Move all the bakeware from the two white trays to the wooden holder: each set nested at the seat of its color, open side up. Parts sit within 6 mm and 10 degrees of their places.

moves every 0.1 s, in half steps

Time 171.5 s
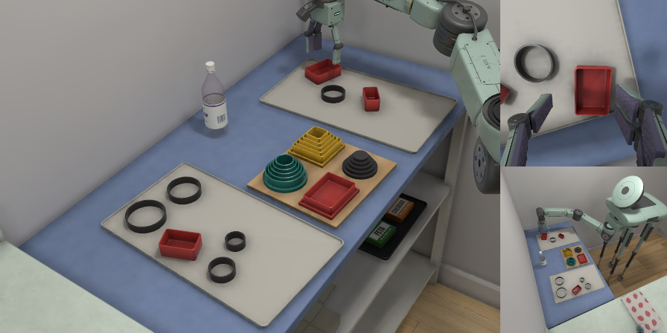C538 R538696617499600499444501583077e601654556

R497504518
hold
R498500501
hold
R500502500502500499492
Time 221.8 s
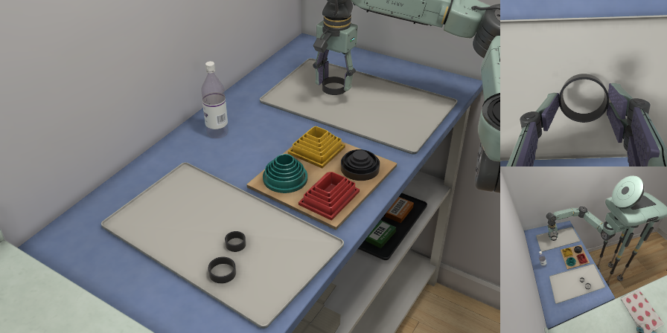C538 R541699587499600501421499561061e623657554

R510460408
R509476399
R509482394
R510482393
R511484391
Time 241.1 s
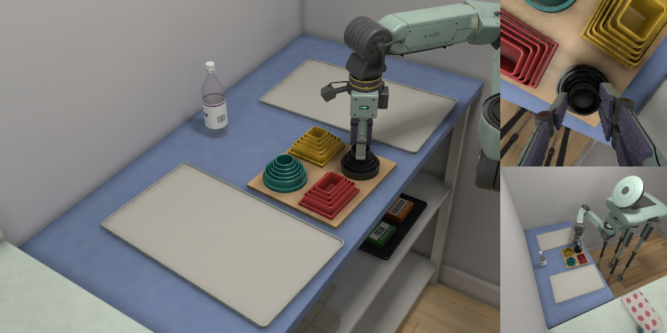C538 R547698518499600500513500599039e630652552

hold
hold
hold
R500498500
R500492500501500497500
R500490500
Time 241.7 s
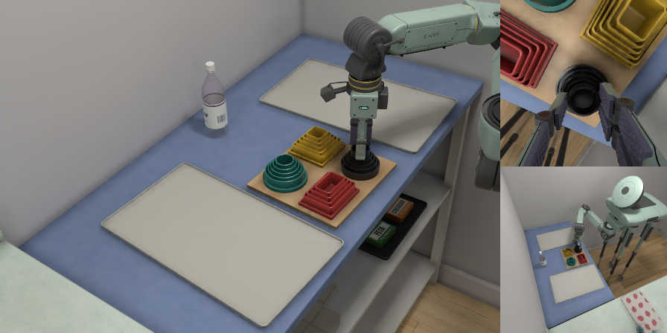C538 R547699518500600500513500599039e630652552

hold
hold
hold
R501504497501500502500
R501508497
R502512499
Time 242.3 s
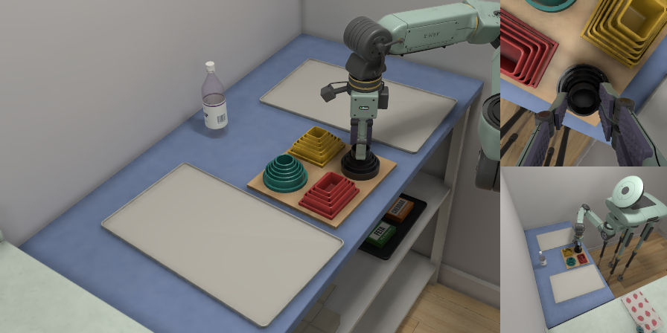C538 R547698518500600500513500599039e630652552

R501510502
R500506500
R500502500
hold
hold
R500500500500500500515
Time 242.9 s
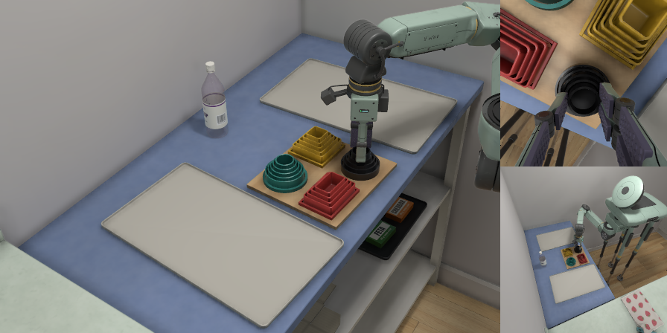C538 R547700518500600500513500599039e630653552

hold
hold
hold
hold
hold
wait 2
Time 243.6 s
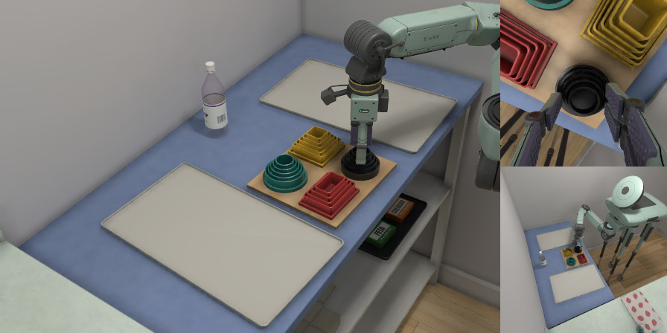C538 R547700518500600500513500599054e630653552

R500490500
R500476500498500501500
R500452500
R500428500
R500416500
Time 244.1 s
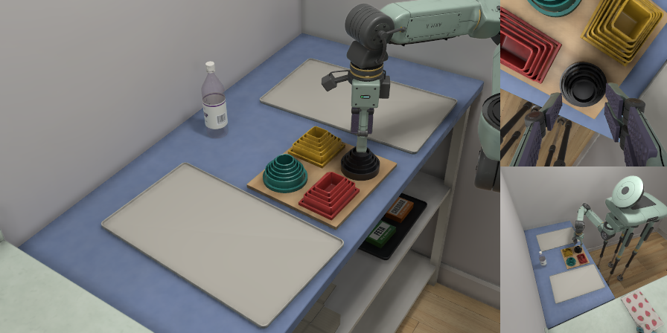C538 R547690518499600500513500599054e630648550

R500424500
R500440500
R500458500
R500476500
hold
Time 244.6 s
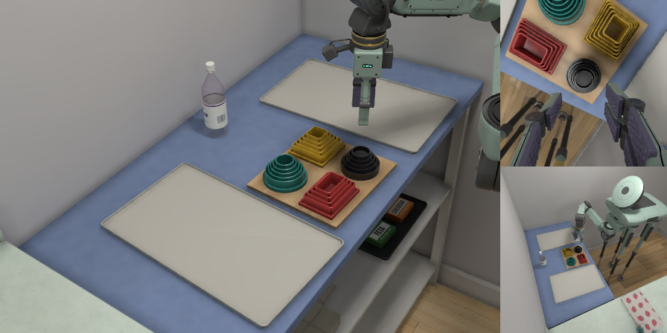C538 R548675518499600500513500599054e629641548

R500498500
R500500500
hold
hold
hold
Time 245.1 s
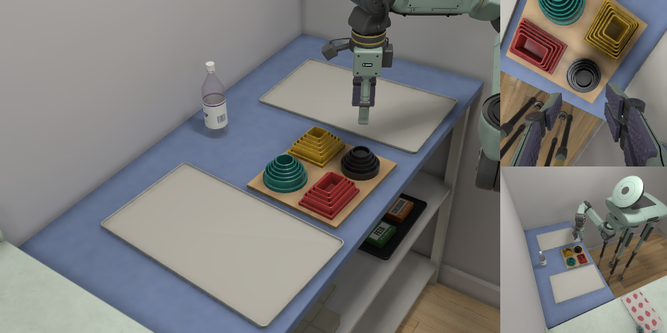C538 R547675518500600500513500599054e628641548

hold
hold
hold
hold
hold
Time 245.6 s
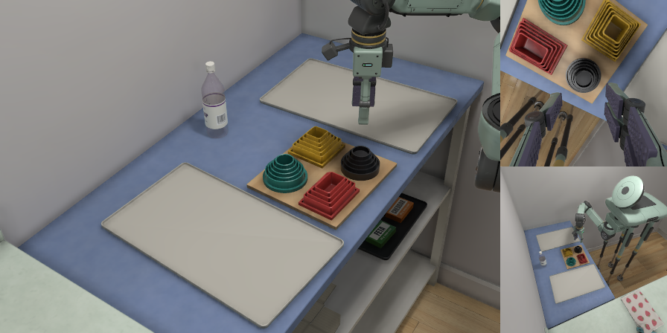C538 R547675518500600500513500599054e628641548

done
